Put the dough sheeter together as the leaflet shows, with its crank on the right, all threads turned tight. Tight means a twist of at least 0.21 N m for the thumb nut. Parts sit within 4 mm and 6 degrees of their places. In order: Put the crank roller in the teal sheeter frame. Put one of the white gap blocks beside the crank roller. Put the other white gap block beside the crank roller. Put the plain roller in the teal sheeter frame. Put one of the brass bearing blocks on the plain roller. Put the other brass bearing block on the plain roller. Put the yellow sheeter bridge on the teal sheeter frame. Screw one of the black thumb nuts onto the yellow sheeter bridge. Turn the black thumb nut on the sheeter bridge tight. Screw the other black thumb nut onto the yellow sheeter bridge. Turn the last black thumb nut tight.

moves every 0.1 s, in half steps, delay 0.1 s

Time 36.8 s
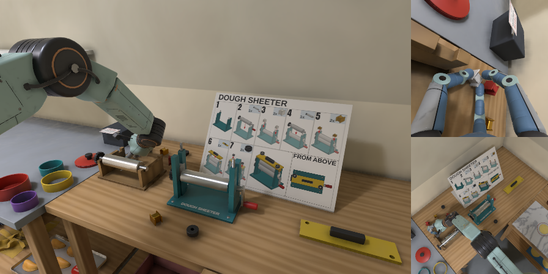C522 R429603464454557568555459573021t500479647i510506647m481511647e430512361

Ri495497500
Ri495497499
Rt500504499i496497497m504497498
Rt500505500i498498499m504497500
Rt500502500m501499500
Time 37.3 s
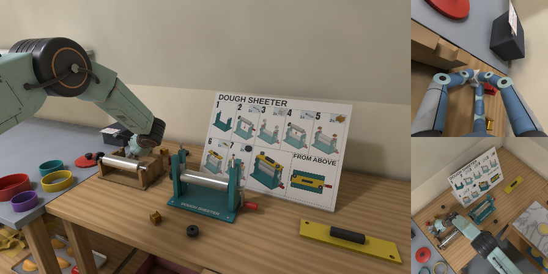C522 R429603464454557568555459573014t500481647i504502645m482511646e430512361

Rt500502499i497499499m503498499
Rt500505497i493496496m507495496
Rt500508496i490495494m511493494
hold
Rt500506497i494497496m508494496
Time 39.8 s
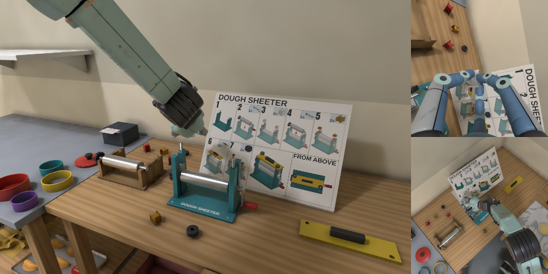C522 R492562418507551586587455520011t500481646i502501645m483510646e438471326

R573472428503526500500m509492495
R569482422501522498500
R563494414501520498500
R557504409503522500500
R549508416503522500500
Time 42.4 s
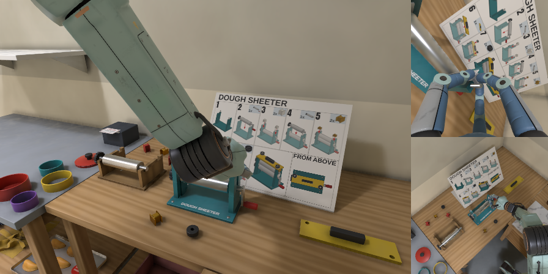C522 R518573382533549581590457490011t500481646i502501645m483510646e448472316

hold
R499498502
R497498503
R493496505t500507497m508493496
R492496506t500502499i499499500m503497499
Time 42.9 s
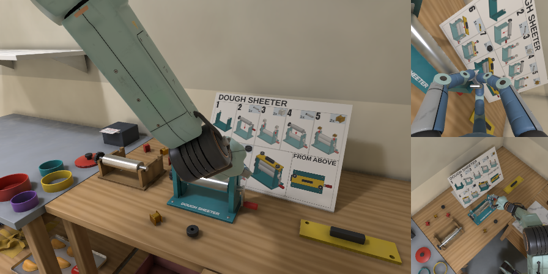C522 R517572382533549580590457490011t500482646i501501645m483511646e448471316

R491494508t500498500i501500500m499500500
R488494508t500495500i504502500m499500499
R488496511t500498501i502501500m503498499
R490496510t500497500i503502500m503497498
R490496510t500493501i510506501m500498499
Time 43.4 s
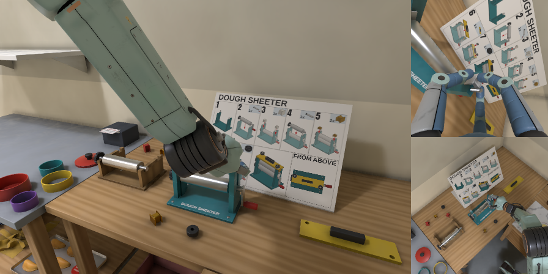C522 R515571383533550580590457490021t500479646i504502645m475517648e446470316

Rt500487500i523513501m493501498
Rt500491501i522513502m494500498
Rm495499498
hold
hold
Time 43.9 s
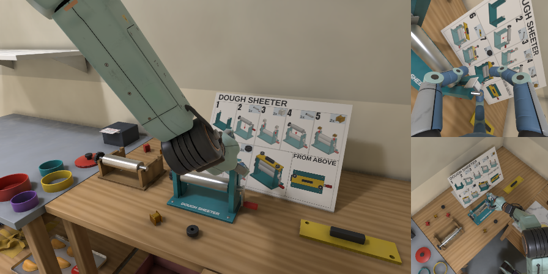C522 R514571385533550580590457490052t500468647i526515647m466520646e445470317

Rm500498500
R500510500
R500520500m501498501
R500526500m502498501
R500528500
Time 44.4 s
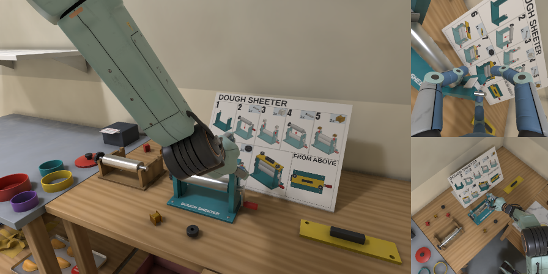C522 R514574385533549581590457490053t500468647i527516647m465519647e447472318

R500528500m503498500
R499528502
R499524502
R500520500t500493500i507504500m496501500
R500510500m495501500
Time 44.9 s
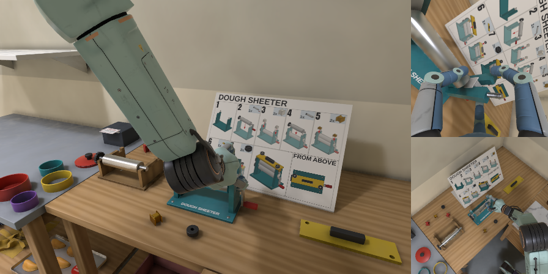C522 R514581385533549581590457490054t500467647i528516647m466520647e451476320

R500500500t500494500m495502500
R500496500
Rm502500500
Rm504499500
hold
R498496499
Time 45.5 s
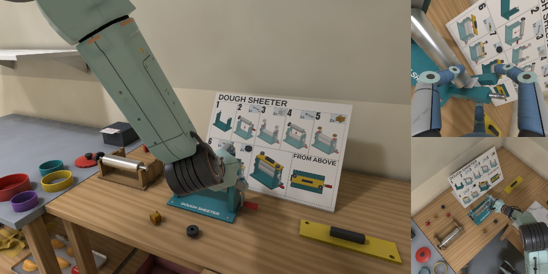C522 R514581385533549581590457490063t500461647i534520647m465520647e451476320

R496484492
R492468481
R486452460
R479444444
R465448430
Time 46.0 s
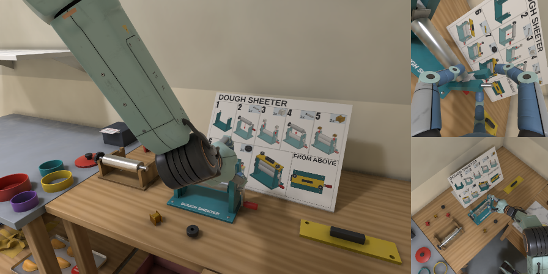C522 R511571377533549580590457490063t500461647i534520647m465520647e445468314

R453460428498498499500t500499500
R441480462495492491500
R429500504490486481500t500499500i501500500m499500500
R420516538488484477500t500499500
R411522554486482476500t500499500i501501500
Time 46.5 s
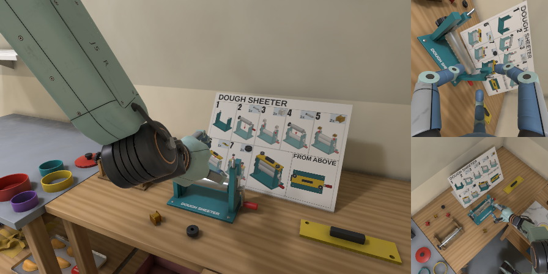C522 R494567371533550580584446500064t500460647i535520647m465520647e433460310

R408524559486482476500t500499500
R405522559488482474500t500498500i501501500m499501500
R407524556488482474500t500499500
R406526557485482474500t500498500i502501500m499501500
R408524559485482474500t500499500
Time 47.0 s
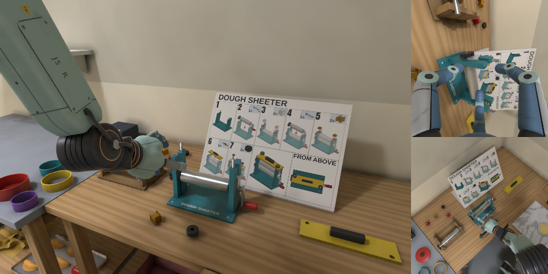C522 R469574387532553578567429521067t500458647i536521647m464521647e423460319

R408524559486480476500t500499500m498501500
R406524557488480474500t500499500
R406522557488482474500i501501500
R408522559488482474500t500499500
R410524556486482476500t500499500i501501500
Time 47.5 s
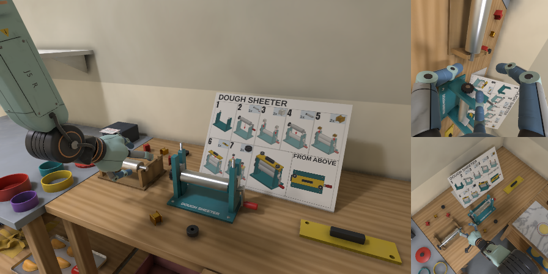C522 R444581403532556576543419541070t500457647i537522647m463522647e413463330

R416522552488484477500t500499500
R423520546490486481500i501500500
R444514534491488485500
R462508524495492491500
R480504512497496495500
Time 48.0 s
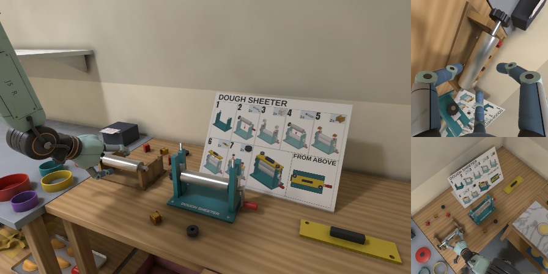C522 R426585414533557575524418552071t500456647i538522647m463522647e404468338

hold
hold
hold
hold
R508508509
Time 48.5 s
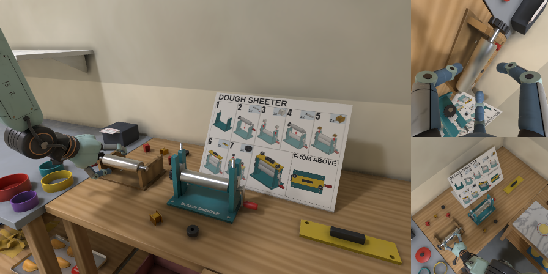C522 R426585414533558575523418553071t500456647i538522647m463522647e403468338

R515516520
R519522531
R518526535t500505500i496498500m504497500
R516524531
R511518522t500505500i496498500m505497500
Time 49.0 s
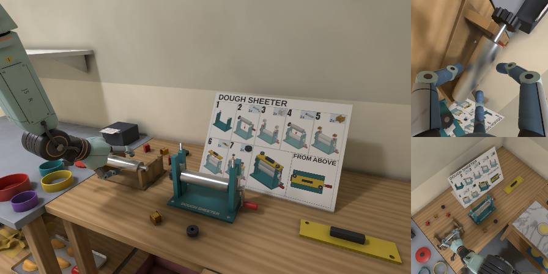C522 R430591422533558575523418553065t500460647i536521647m465520647e406474344

R505510512t500505500i496497500m505498500
Rt500501500i496497500m505498500
Ri496497500m505497500
Ri496498500m505497500
Ri496498500m505497500
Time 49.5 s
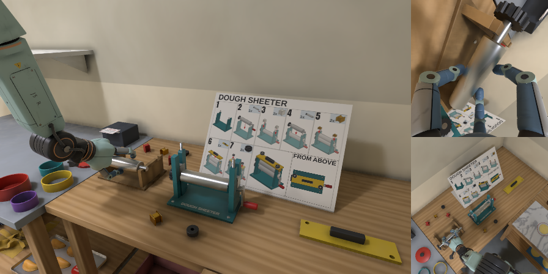C522 R431592423533558575523418553055t500461647i530517647m472516647e406475346

Ri496498500m505497500
Ri496498500m505497500
Ri496498500m505497500
Ri496498500m505497500
Ri496498500m505497500
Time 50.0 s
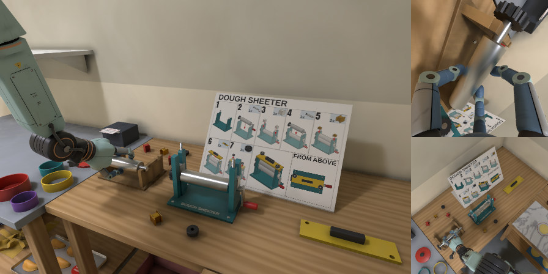C522 R431592423533558575523418553046t500461647i525514647m478513647e406475346

Ri496498500m505496499
Ri496497500m506496499
Ri496497500m506496499
Ri495497500m506496499
Ri495497500m506495499
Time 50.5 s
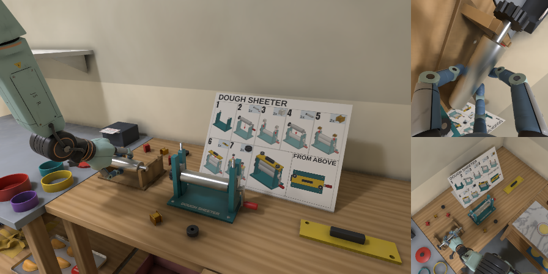C522 R431592423533558575523418553040t500460647i520512647m483512648e406475346

Ri495496500
Ri494495499m506494499
Ri494495499m506494499
Ri493495499m507493499
Ri493494499m507493498
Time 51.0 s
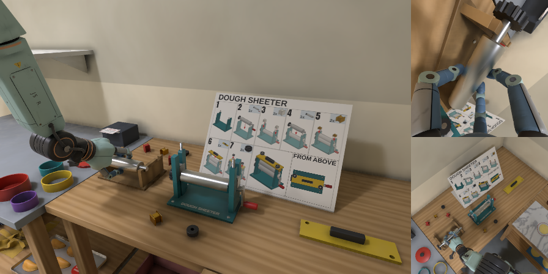C522 R431592424533558575523418553036t500460647i516511648m486511649e406475346

Ri493494498m508492497
R498502499500500500500i492493498m509492498
Rt500501500i492493498
Ri493493498m507492497
Rm505493497
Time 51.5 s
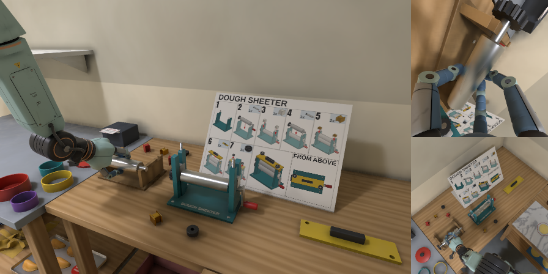C522 R431592424533557575523418552028t500459647i510509649m492508650e406475346

Rt500510497i488490491m514488490
Rt500519494i479485483m523483482
Rt500525492i473481477m529479475
Rm527480476
hold
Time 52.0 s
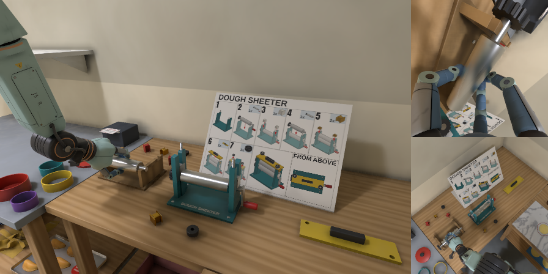C522 R431592424533557575523418552022t500461646i506507647m496507647e407476346

hold
R498486493
R498472493
R498454493
R498440493
R498446499m525483478
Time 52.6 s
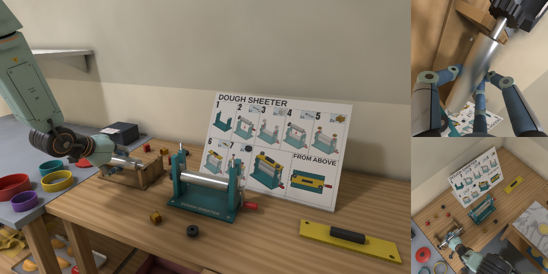C522 R431588424533557575523418553021t500459647i506505646m496504647e406472342

R499462502
R500480500
hold
hold
hold
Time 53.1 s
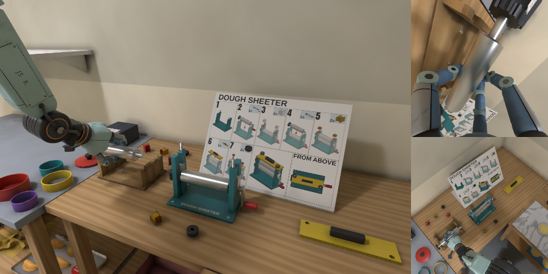C522 R431580423533557575523418553021t500459647i506505646m496504647e405467337

R508484496497500503500
R520470491495500503500
R534450487491500505500
R545438483486500507500
R556426479484500507500
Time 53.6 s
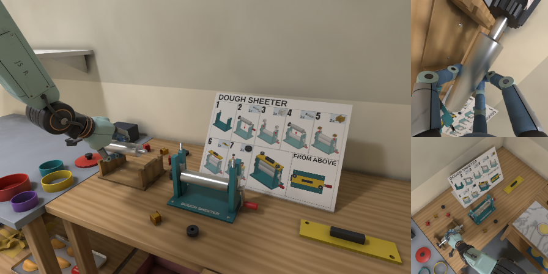C522 R436573421531562572526422557021t500458647i506504646m496504647e407461327

R562424476482500509500
R568426473481500510500
R578436471480500509500
R586452467480500509500
R594466461478500511500
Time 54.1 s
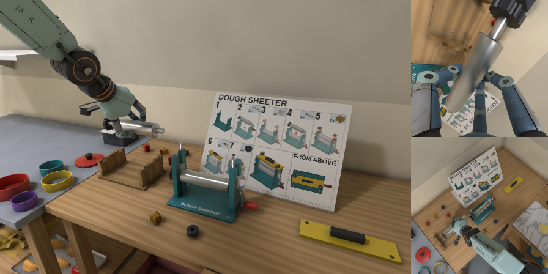C522 R454555414525576560531435569021t500458647i506504646m496504647e410454314

R596480462478500511500
R597492461480500509500
R594504461480500509500
R594510461481500508500
R593514463481500508500
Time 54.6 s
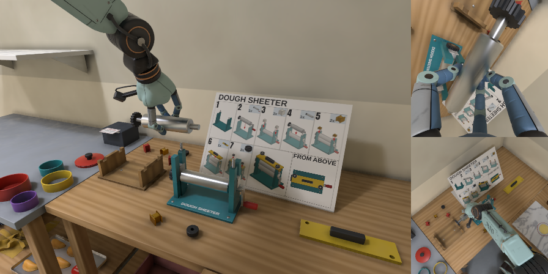C522 R479553403516588545537453580021t500458647i506505646m496504647e421458318

R590516466480500509500
R576526474484502507500
R558536483492502504500
R532536493
R511530499
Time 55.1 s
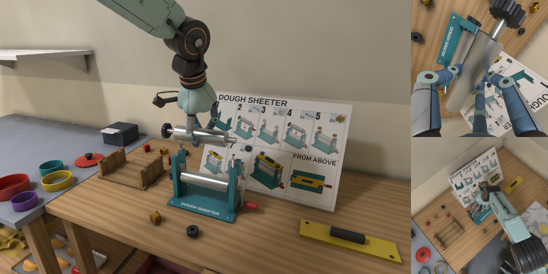C522 R500561396510594533539465585021t500459647i506505646m496504647e434467323

R500516503
R499502502
hold
hold
hold
R498510499499500502500
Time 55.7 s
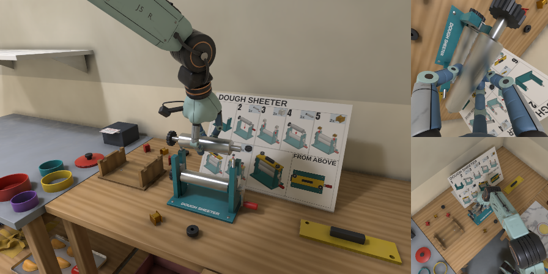C522 R500564396511594534539465585021t500459647i506505646m496504647e434468324

R500524500500498503500
R500532500
R501532498
R498532499
R498532499
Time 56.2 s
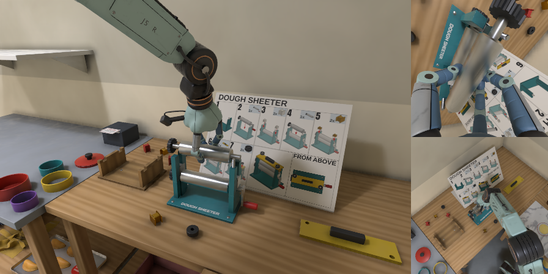C522 R500572396510594534539465585021t500459647i506505646m496504647e437471327

R498534499
R498536499
R498532499
R500518500
R498506499
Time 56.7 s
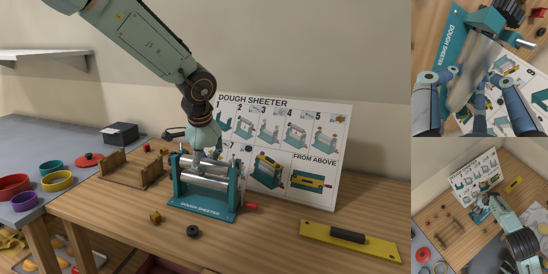C522 R500582396510594534539465585021t500459647i506505646m496504647e440474329

R500500497
hold
hold
R500500500i476485480
Rt500519495i488492490m512491489
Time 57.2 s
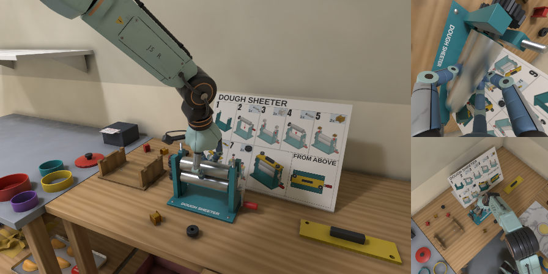C522 R500582396510594534539465585020t500459647i506505646m496504647e440474329

Rt500505499i514507500m485507500
Rt500496500i527515501m467517500
Rt500494500i534517501m467516501
Rt500494500i527514501m472514500
Ri514507500m487507500
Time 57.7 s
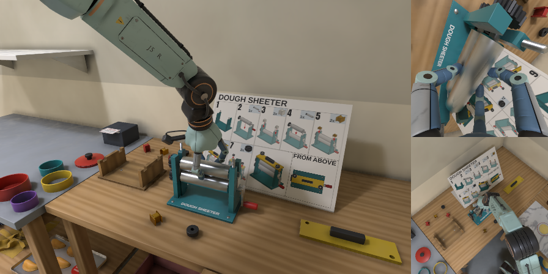C522 R500582396510594534539465585064t500454647i532519647m468519647e440474329

Rt500499500i504503500
R498500499502500501500t500501500m499501500
hold
R500500500500500500500
hold
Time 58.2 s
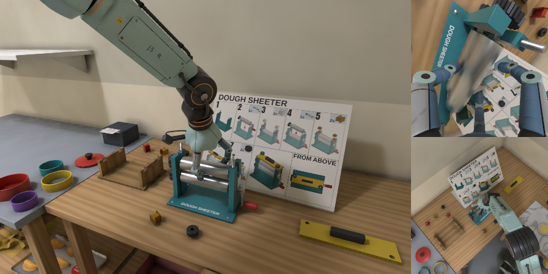C522 R500582396509593535539465585077t500453647i540524647m460523647e440474329

hold
R498484493
R496466489t500501500i499499500m501499500
R487446487504504498500i500499500m501500500
R478432492508508499500i499499500
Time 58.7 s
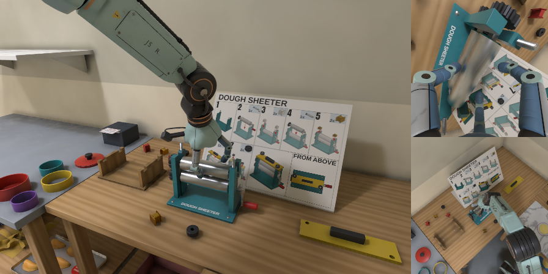C522 R500579395509593534539465585077t500454647i540524647m460523647e438472328

R463418501515514497500t500505499i494496499m506497499
R450410511522518495500t500501500i499500500m501499500
R445410514525520495500t500505499i495497499m506496499
R446410515524520496500t500500501i499500500m501499500
R446410515527518496500t500504500i494497499m505497499
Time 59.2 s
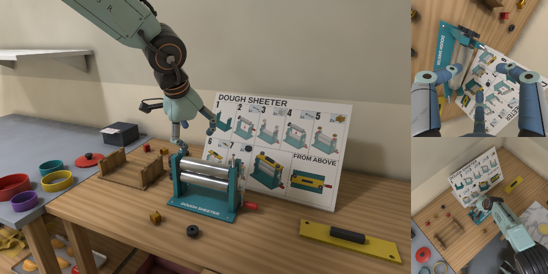C522 R488554397520585549550448570067t500458646i536521646m464521646e419456314

R445414517528518497500t500500501i500499500m501500500
R445422522531518500500t500504499i495497499m505497499
R447438529531516500500t500501500i500500501m500500501
R453458532528514500500t500504499i495498499m504497499
R459478534524512502500t500500501i501500501m499500501
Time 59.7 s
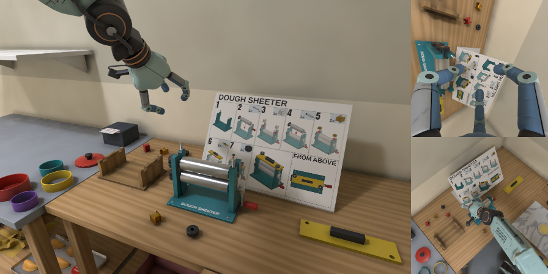C522 R474534404531569566558431544060t500461646i533519646m468519646e406450302

R462502544520514511500t500503499i496497499m504498499
R461522556513518521500t500502501i500500501m500500501
R465546564508520525500t500503499i496498499m504498499
R470564568505520522500t500502501i500500501m500500501
R474576569505520519500t500503499i496497499m504498499
